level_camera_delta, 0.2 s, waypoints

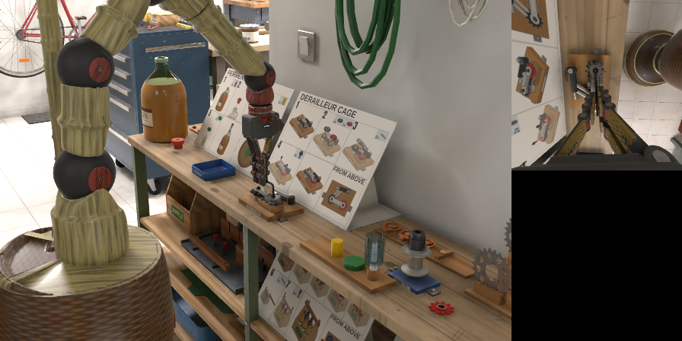R 10 616 1615, 1 100 0, -81 1 -58, 3. Base. Camera 708, 0 35 94, 100 1 0

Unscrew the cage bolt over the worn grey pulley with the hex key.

R485500483499449501497 B500500500
